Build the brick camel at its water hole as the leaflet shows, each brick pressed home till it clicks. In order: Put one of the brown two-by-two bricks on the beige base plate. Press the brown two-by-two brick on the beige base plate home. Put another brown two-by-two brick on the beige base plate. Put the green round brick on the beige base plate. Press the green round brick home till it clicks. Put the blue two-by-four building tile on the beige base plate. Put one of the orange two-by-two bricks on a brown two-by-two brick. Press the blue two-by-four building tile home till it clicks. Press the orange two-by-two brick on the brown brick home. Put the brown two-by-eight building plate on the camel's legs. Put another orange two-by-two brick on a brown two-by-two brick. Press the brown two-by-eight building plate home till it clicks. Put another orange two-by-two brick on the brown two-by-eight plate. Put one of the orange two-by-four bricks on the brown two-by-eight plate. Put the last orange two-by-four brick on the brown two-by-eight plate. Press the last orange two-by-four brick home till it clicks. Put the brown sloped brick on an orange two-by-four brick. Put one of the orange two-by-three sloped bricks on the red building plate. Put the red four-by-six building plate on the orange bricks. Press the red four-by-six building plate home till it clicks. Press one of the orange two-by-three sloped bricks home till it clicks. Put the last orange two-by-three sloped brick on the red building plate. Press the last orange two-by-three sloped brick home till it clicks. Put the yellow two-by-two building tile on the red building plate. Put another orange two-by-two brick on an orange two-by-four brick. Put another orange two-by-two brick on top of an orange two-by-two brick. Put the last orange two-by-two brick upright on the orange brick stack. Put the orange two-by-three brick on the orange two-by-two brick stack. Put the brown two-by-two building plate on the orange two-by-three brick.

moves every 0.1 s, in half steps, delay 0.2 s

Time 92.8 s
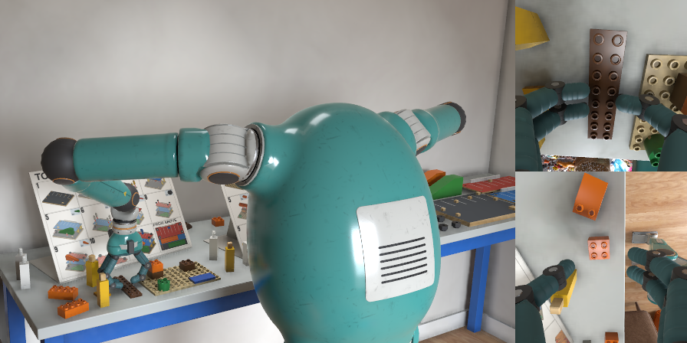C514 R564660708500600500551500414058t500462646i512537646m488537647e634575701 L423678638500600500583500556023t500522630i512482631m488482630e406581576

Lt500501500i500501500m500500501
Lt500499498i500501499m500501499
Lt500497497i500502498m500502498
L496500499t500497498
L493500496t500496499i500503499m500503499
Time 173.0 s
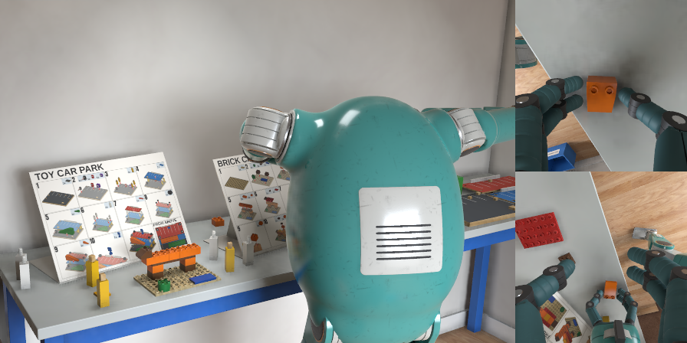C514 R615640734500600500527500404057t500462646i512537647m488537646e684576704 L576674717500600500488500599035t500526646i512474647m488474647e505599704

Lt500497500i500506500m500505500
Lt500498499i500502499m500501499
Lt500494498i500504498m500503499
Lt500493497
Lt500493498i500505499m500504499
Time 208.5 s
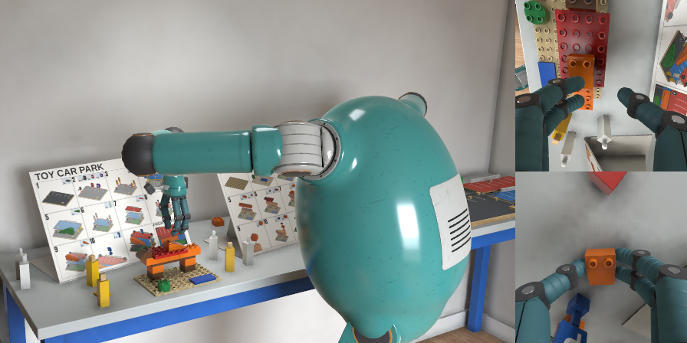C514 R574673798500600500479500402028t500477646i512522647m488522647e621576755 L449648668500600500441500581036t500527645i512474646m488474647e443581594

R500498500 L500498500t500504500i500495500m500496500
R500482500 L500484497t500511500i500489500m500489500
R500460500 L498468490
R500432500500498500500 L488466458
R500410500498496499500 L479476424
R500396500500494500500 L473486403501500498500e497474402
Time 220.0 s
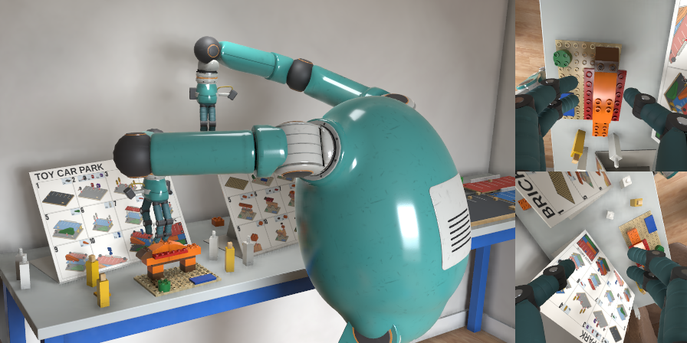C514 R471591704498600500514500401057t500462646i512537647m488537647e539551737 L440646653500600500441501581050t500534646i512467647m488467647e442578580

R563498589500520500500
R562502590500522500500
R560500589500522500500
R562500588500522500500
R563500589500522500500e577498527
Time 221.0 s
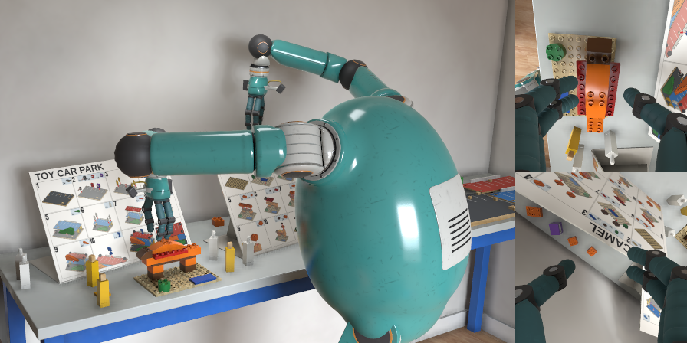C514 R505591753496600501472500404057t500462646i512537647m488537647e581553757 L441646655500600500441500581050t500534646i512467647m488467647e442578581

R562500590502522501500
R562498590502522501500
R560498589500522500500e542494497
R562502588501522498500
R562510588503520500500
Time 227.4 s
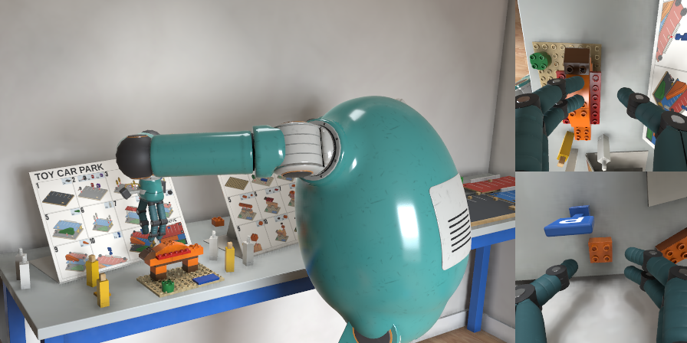C514 R549666817496600506414500449049t500467646i512532647m488532647e597584760 L436648658500600500442500581036t500527646i512474647m488474647e442580584

R500530500t500506500i500495500m500495500
R500516500t500506500i500495500m500495500
Rt500506500i500495500m500495500
Rt500506500i500495500m500495500
Rt500506500i500495500m500495500
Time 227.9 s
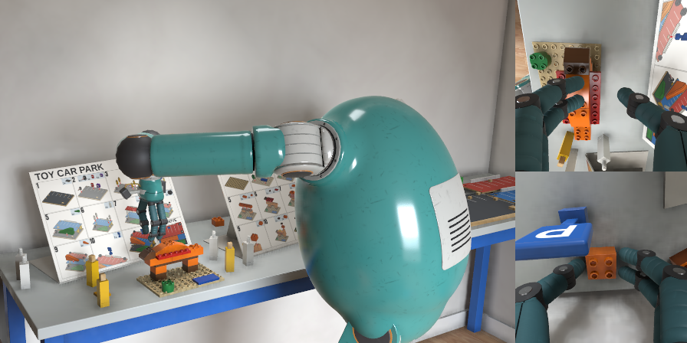C514 R549673817496600506414500449033t500475646i512526647m488526647e595588759 L436648658500600500442500581036t500527646i512474647m488474647e442580584

Rt500501500i500495500m500495500
Rt500504498i500498499m500498499
R501502498t500507497i500496498m500496498
hold
Ri500495499m500495499
hold
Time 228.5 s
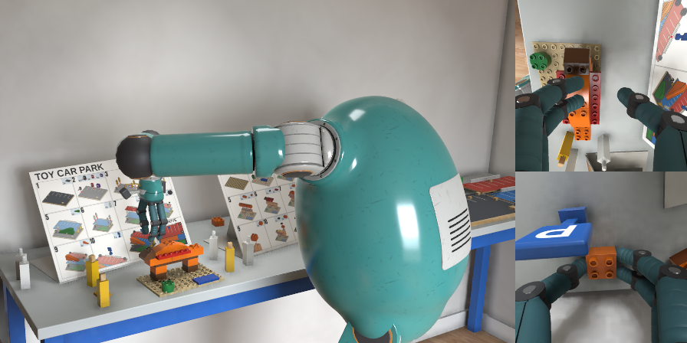C514 R549673817497600506414500449028t500478645i512523646m488523646e595588759 L436648658500600500442500581036t500527646i512474647m488474647e442580584

L500498500
L500486500
L500472500
L500466500
L500470500
L502482501
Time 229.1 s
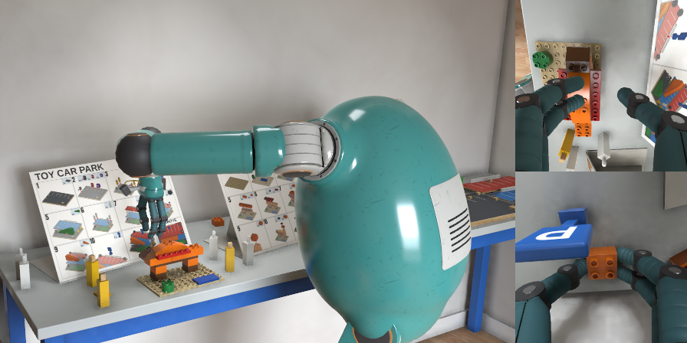C514 R549673817496600506414500449028t500478645i512523647m488523647e595588759 L436644658500600500442500581036t500527646i512474647m488474647e442577584

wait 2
L500500500
hold
Lt500507502i500493502m500493502
Lt500520504i500481503m500481503
Lt500539502i500463502m500462502
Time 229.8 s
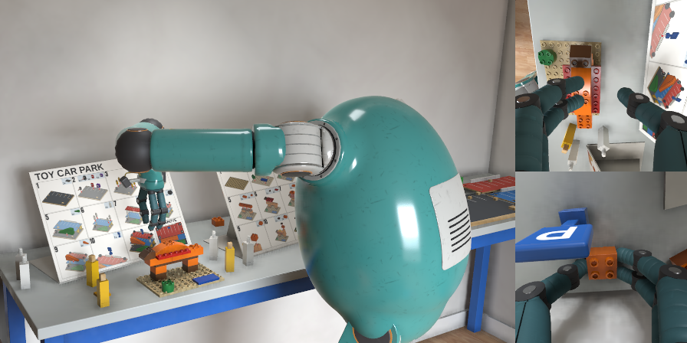C514 R549673817497600506414500449027t500478645i512523647m488523647e595588759 L436641658500600500442500581038t500528646i512473647m488473647e442576584

Lt500540498i500461499m500461499
Lt500527497i500474497m500474497
Lt500513497i500485496m500485496
Lt500507498i500493498m500493498
Lm500496499
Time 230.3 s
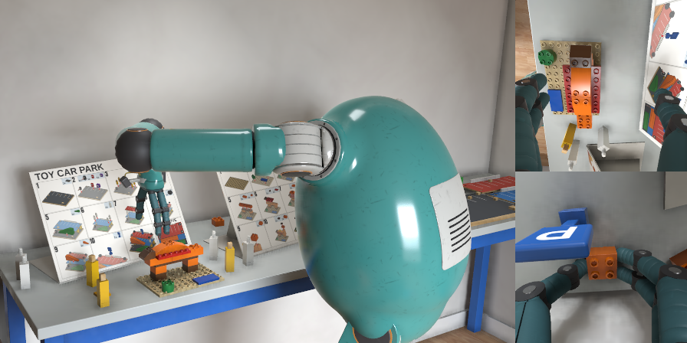C514 R549673817497600506414500449027t500478645i512523647m488523647e595588759 L436641658500600500442500581125t500572647i512430648m488430648e442576584

L498500499500498500500t500497499i500504500m500504500
L491504489500490500500t500488500i500512500m500512500
L481508476500480500500t500488500i500512500m500512500
L469512460500464500500t500489499i500510499m500510499
L461516448500450500500t500493500i500511500m500511500
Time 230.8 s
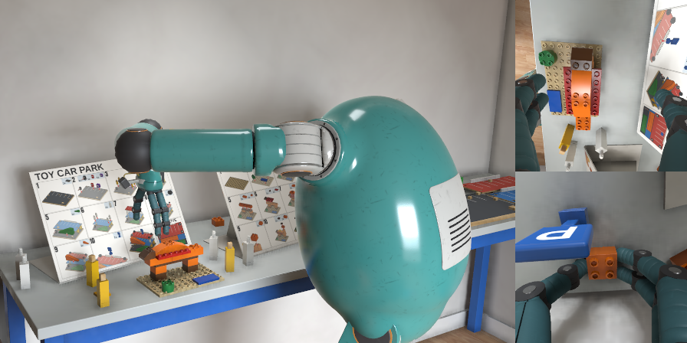C514 R549673817496600506414500449027t500478645i512523647m488523647e595588759 L434642655500600500436500576111t500565646i512437647m488437647e442576581

L458516445500440500500t500494500i500511500m500511500
L458516445500434500500t500495500i500512500m500512500e505494457
L458514448502432501500t500494500i500511498m500511498e506492460
L459514449502432501500t500493499i500512493m500512493
L461512448501432498500t500492500i500513488m500512488
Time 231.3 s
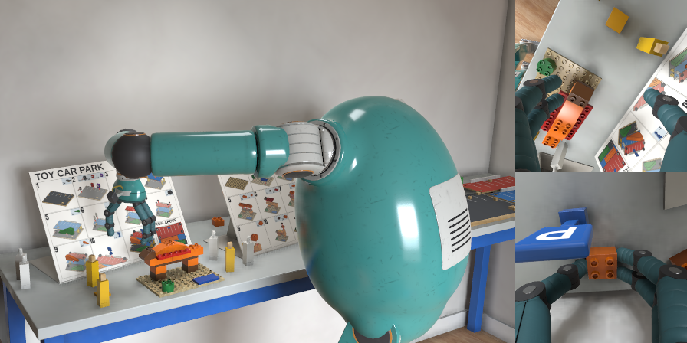C514 R549673817496600506414500449027t500478645i512523647m488523647e595588759 L423646641500600500404500529085t500555646i512453646m488453646e443576570

L461512450501432498500t500491499i500512486m500512486
L467530458500432500500t500491495i500505492m500506492
L476550469500434500500t500490491i500503495m500504495
L486564483500438500500t500490488i500502498m500502498
L491568492500444500500t500489491i500500499m500500499
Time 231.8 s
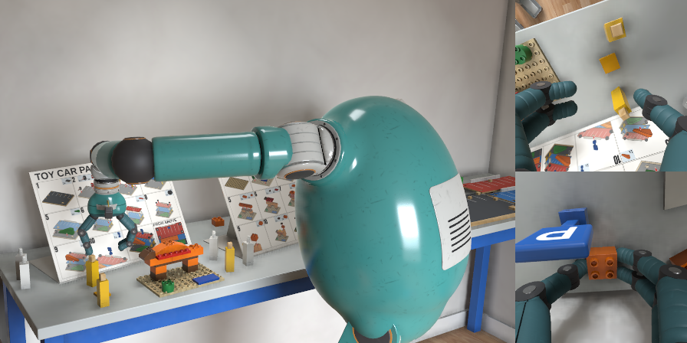C514 R549673817496600506414500449027t500478645i512523647m488523647e595588759 L413655628500600500408500460054t500540639i512469632m488469632e445578563

L497556497500458500500t500492499i500505498m500505498
L498538499500474500500t500501500i500501500m500501500
L500520500499488502500t500500496
L500506500500496503500t500499495
Lt500499498i500502499m500502499
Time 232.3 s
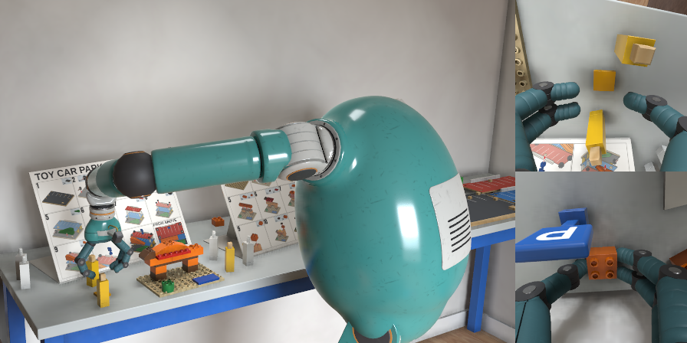C514 R549673817497600506414500449027t500478645i512523647m488523647e595588759 L412666627500600500423500436044t500533632i512471631m488471631e445584564

Lt500495499i500506498m500505498
Lt500501500i500501500m500501500
Lt500495498i500502500m500501500
L500508500t500501499i500496501m500496501
L496520502
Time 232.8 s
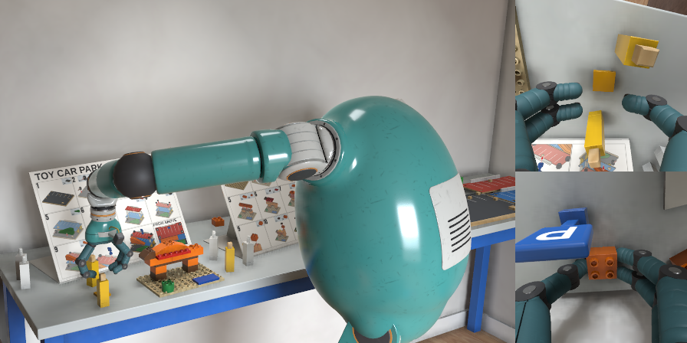C514 R549673817497600506414500449027t500478645i512523647m488523647e595588759 L413666627499600500423499436039t500530630i512474630m488473630e445584564

L494532500500500497500
L496544502
L497546500
L499538502
L500526500
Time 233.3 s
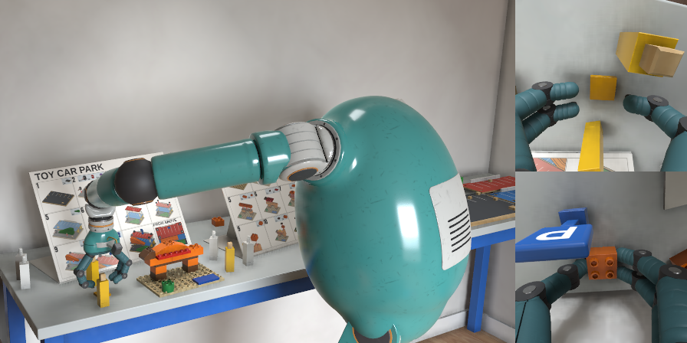C514 R549673817497600506414500449027t500478645i512523647m488523647e595588759 L412676627501600500423501436043t500531629i512471630m488470630e445590567

L499518502
L500512500
L500506500
hold
hold
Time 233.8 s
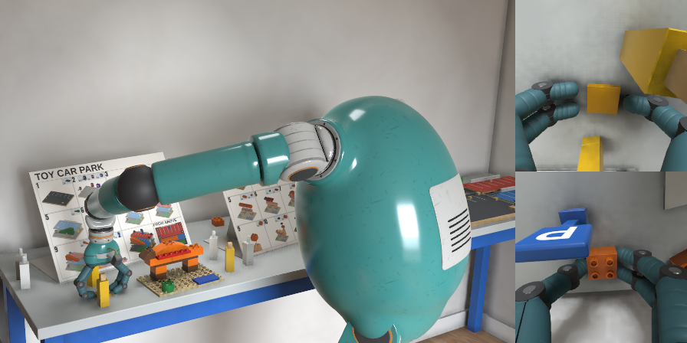C514 R549673817496600506414500449027t500478645i512523647m488523647e595588759 L412680628500600500423500436043t500531629i512471630m488470630e446592568

L500498500t500493500i500505500m500505500
L500494500
L500494500
Li500505500m500505500
Li500504500m500505500
Lt500499500i500504500
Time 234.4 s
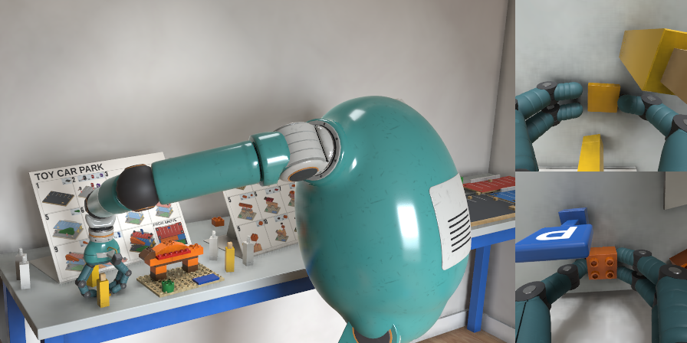C514 R549673817496600506414500449027t500478645i512523647m488523647e595588759 L412679628500600500423500436032t500524629i512475630m488475630e446592568

Lt500498500i500504500m500505500
Lt500497500i500504500m500504500
Lt500497500i500504500m500505500
Lt500500499i500501500m500501500
Lt500498498i500502499m500502499
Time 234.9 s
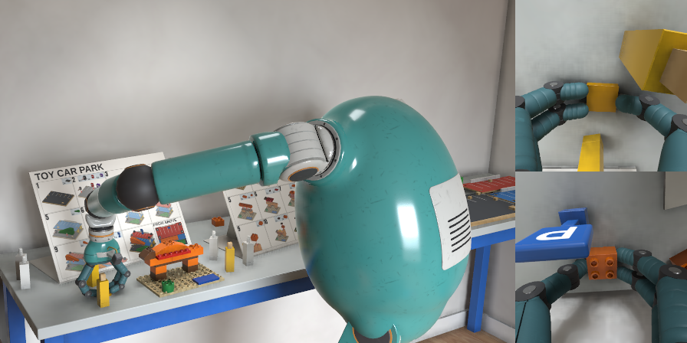C514 R549673817496600506414500449027t500478645i512523647m488523647e595588759 L412679628500600500423500436025t500523630i512480631m488481631e446591568

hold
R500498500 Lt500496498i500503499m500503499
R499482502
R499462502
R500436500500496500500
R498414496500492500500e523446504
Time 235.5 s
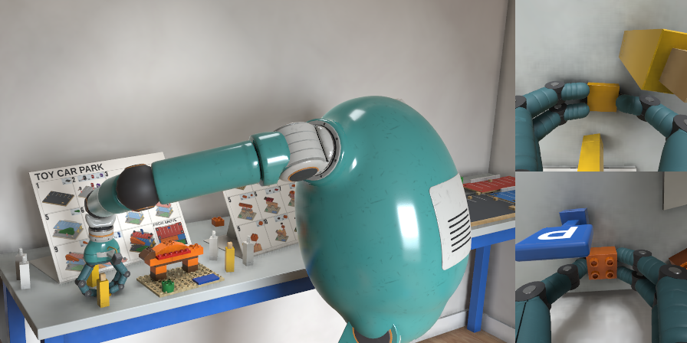C514 R549669817497600506414500449027t500478645i512523647m488523647e596586759 L412679628500600500423500436025t500523629i512481630m488481631e446592568

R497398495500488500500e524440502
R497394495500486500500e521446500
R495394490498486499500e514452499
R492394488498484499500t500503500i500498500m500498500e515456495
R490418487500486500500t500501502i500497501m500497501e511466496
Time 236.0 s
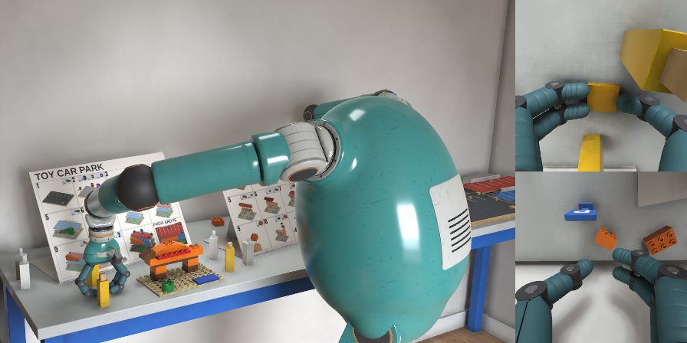C514 R548642816496600506420500440018t500484644i512519646m488519646e602571760 L412679628500600500423500436025t500523629i512481630m488481631e446591568

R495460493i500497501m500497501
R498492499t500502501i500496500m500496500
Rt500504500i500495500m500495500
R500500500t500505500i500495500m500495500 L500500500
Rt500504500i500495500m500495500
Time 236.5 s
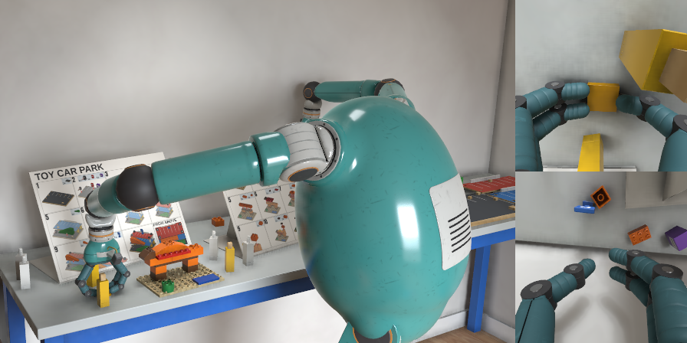C514 R547631814496600506424501435012t500486645i512515647m488515647e604566759 L412679628500600500423500436025t500523629i512481630m488481631e445592568

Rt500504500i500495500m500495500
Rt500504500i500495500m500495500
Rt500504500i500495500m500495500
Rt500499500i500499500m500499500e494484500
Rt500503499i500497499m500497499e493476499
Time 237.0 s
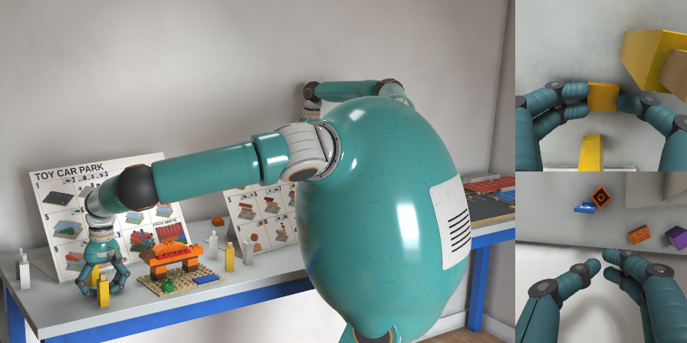C514 R547631814496600506424500435000t500493645i512507647m488507647e604566759 L412679628500600500423500436025t500523629i512481630m488481631e445592568

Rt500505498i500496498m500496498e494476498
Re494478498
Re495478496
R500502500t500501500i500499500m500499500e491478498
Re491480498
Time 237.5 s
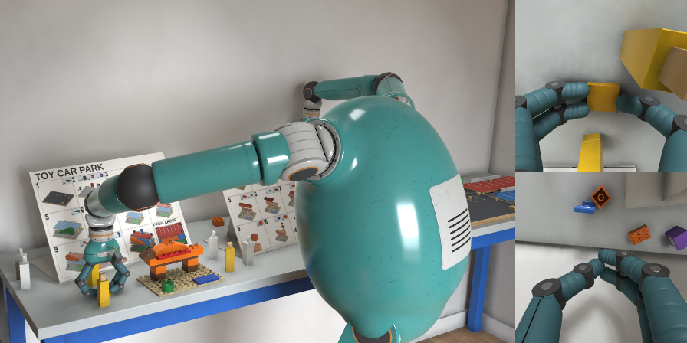C514 R547631814496600506424501435000t500496644i512505646m488505646e602560759 L412679628500600500423500436025t500523629i512481630m488481631e446591568

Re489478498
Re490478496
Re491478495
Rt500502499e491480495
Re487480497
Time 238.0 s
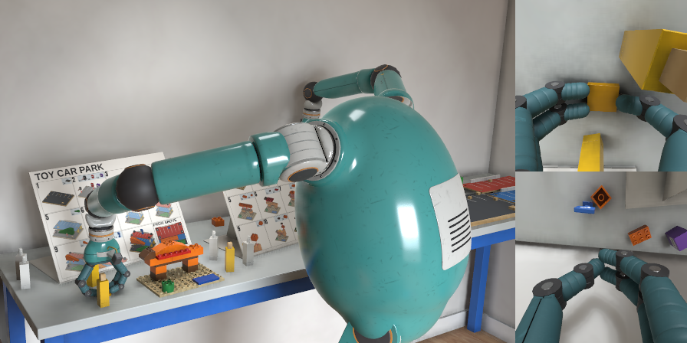C514 R547631814496600506424501435000t500495645i512505646m488505646e600554758 L412679628500600500423500436025t500523629i512481631m488481631e445592568

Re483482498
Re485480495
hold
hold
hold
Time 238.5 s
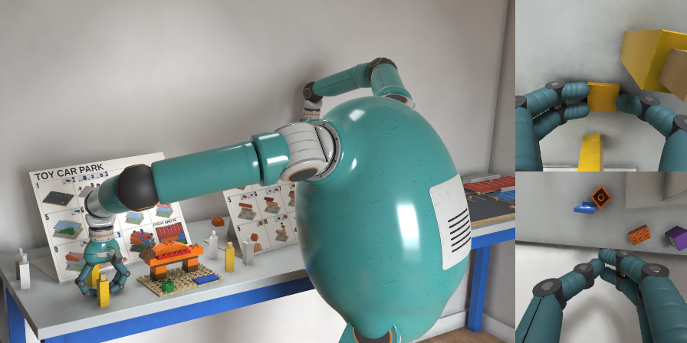C514 R547631814496600506424501435000t500495645i512505646m488505646e596549757 L412679628500600500423500436025t500523629i512481631m488481631e446591568

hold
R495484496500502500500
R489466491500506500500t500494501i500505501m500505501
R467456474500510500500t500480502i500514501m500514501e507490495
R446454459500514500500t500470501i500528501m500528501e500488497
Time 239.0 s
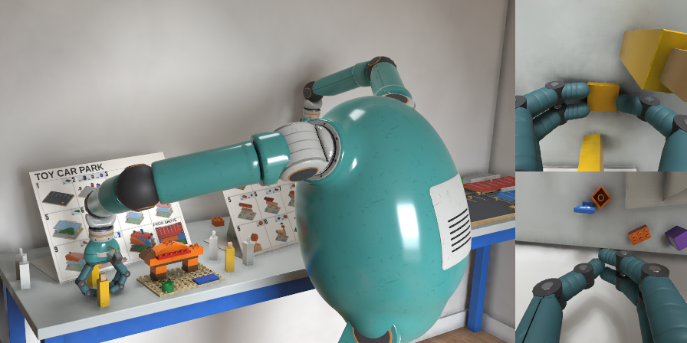C514 R547629814496600506423501436000t500495645i512505646m488505646e597548756 L412679628500600500423500436025t500523629i512481630m488481631e446591568

R429464447502518501500i500523500m500523500
R416472438502522501500t500483499i500520499m500520499
R414488434503524500500
R413494436502526501500
R415504437502526501500e438486492
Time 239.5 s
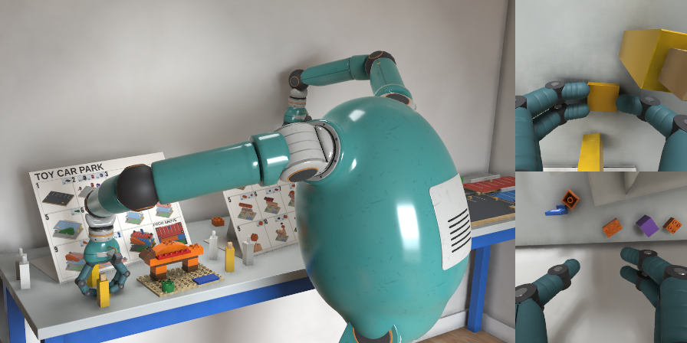C514 R529619800496600508414501449052t500464646i512533647m488533647e591544755 L412679628500600500423500436025t500523629i512481630m488481631e445592568

R413512438502526501500e430490490
R415526442502528501500e425500488
R420546449502528501500e423514489
R428562461502526501500e421524487
R436578474502526501500e422536486
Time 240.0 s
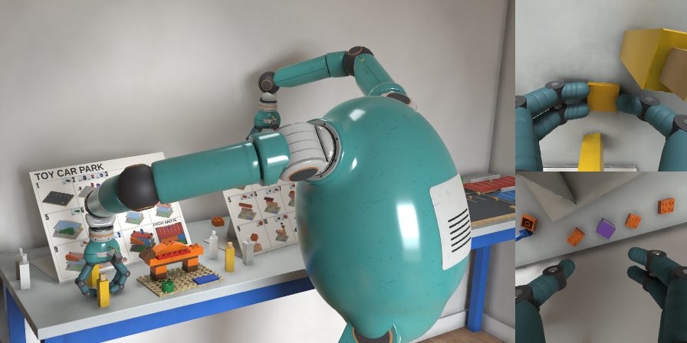C514 R503625782498599511403501475058t500462646i512537646m488537646e572543752 L412679628500600500423500436025t500523629i512481630m488481631e445592568

R451592487502524501500e431548488
R463598497502522501500
R474600506503520500500
R481592510504516501500
R489570509503510503500
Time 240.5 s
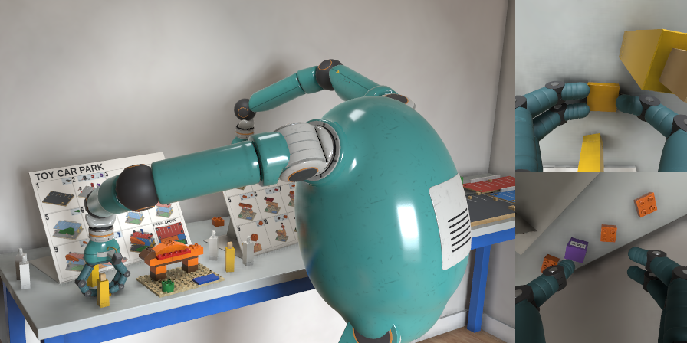C514 R491647779500599512400501495058t500462646i512537646m488537646e553558749 L412679628500600500423500436025t500523629i512481630m488481631e445592568

R495546509502506501500
R498522506500504500500
R499508502
hold
hold
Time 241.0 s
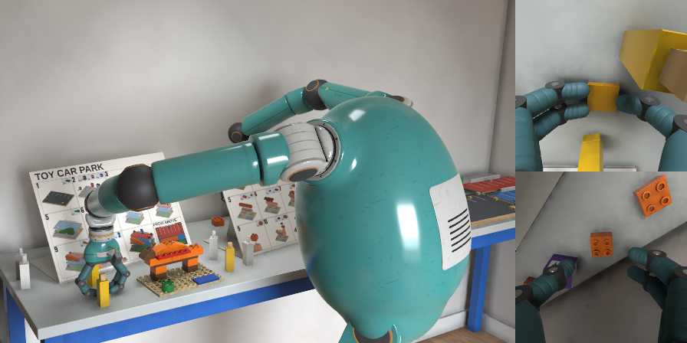C514 R489661781501599514400500504058t500462646i512537646m488537646e549567748 L412679628500600500423500436025t500523629i512481631m488481631e445591568

R500514500t500504500i500496500m500496500
R500530500t500505500i500495500m500495500
R500542500t500505500e491524492
R500546503502498501500t500505500i500495500m500495500e490526494
R500538500t500505500i500495500m500495500e494526495
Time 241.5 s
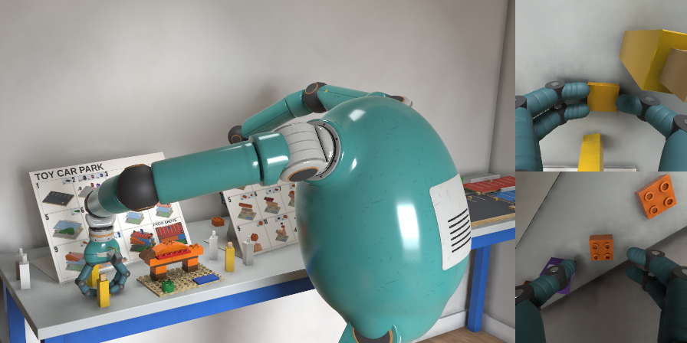C514 R489665781501599514400500503051t500465646i512534646m488534646e548571747 L412679628500600500423500436025t500523629i512481630m488481631e445592568

R502528501t500505500i500495500m500495500e497522497
R499512502t500505500i500495500m500495500e497510497 Lt500496499m500504498
Rt500505500i500495500m500495500 L500502500
Rt500505500i500495500m500495500
Rt500505500i500495500m500495500
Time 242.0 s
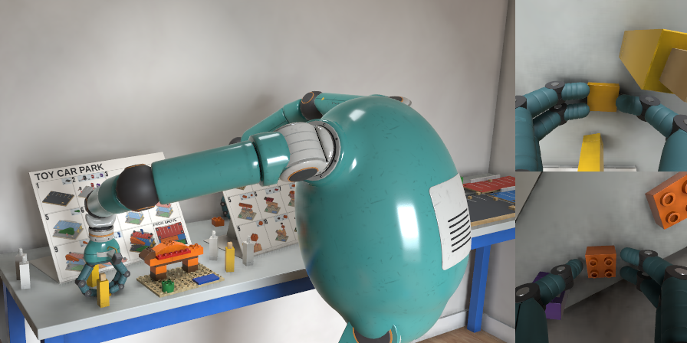C514 R489673781500599514400500502036t500473646i512527646m488527646e547576746 L412679628500600500423500436025t500523630i512481630m488481631e445592568

Rt500505500i500495500m500495500
Rt500505500i500495500m500495500
Rt500502499i500499500m500499500
Rt500506498i500497499m500497499
hold
Rt500507498i500495498m500495498
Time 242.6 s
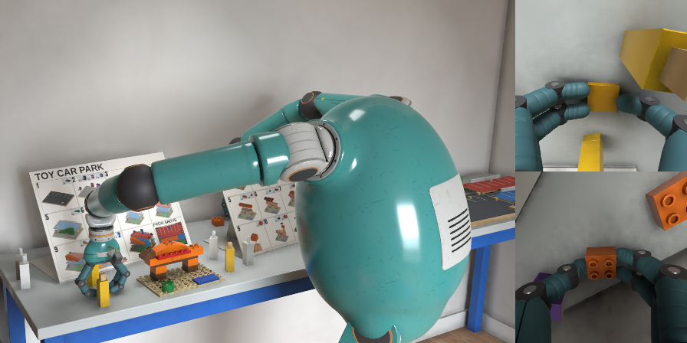C514 R489673781500599514400500502029t500477646i512523647m488523647e547576746 L412679628500600500423500436025t500523630i512481630m488481631e445592568

R500498500
R498484496i500495499m500495499
R499464492
R499436486500504500500
R497414482500506500500e515430505
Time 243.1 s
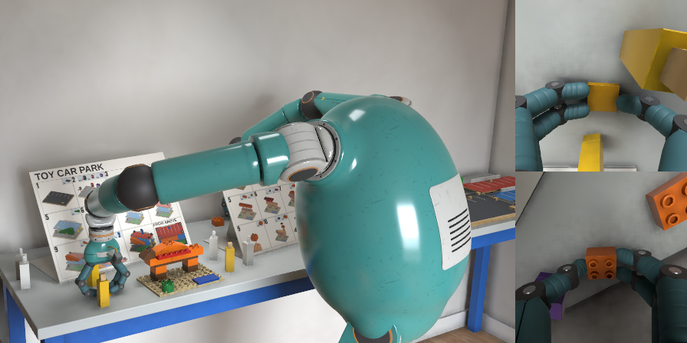C514 R489669780500599514400500502028t500478646i512523647m488523647e548572747 L412679628500600500423500436025t500523630i512481630m488481631e445592568

R496402478500508500500e514424499
R497398476498510499500e515428497
R497396476498512499500e517434496
R497398476498514499500e515438492
R492394475500514500500e512438486
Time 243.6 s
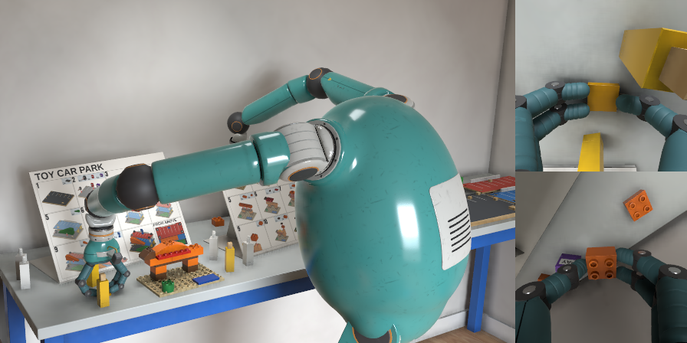C514 R488646775501599514400500510028t500478646i512523647m488523647e552553747 L412679628500600500423500436025t500523630i512481630m488481630e445592568

R491398474500514500500e509444484
R482402469498514499500e498452477
R469408463498514499500e482462472
R448430453498514499500e459478462
R431452446500516500500
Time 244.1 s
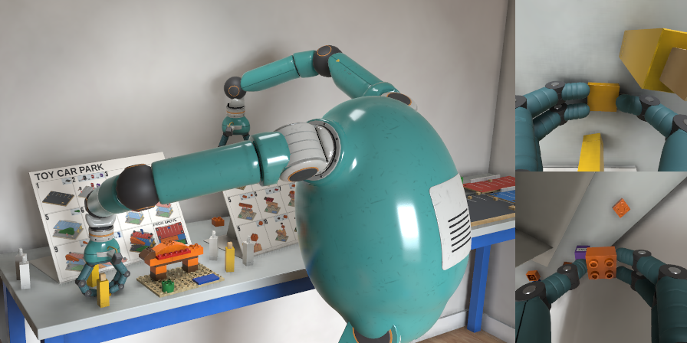C514 R485618767503599514403500523028t500478646i512523647m488523647e553538742 L412679628500600500423500436025t500523630i512481630m488481630e445592568

R426476433500516500500
R432494423500516500500
R441500412500516500500e445506447
R451500407500516500500e451498444
R459498401500516500500
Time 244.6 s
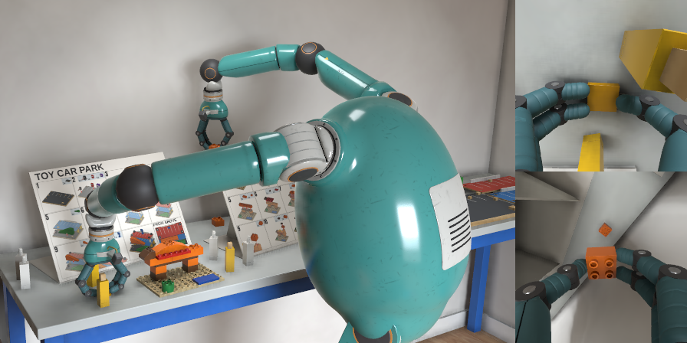C514 R466609746505599512408500539028t500478646i512523647m488523647e536539729 L412679628500600500423500436025t500523630i512481630m488481630e445592568

R466502399500518500500
R468498399500518500500
R471500399500516500500e467498443
R475500397500516500500
R480498395500516500500
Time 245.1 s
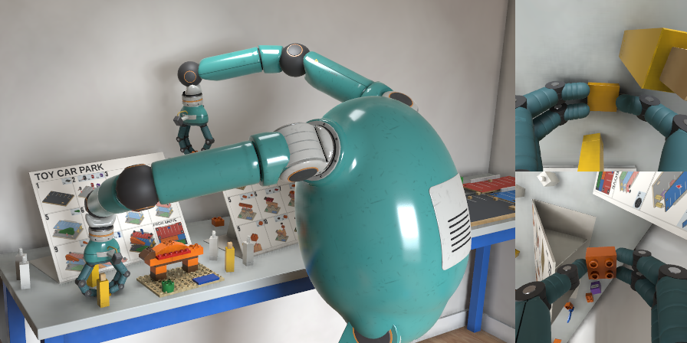C514 R456609718507599511415500553028t500478646i512523647m488523647e526539714 L412679628500600500423500436025t500523630i512481630m488481630e445592568

R485500395500516500500
R491500394500516500500e480496443
R504500395500516500500e489486448
R517504398500516500500e498480459
R530518407499516502500e502476470
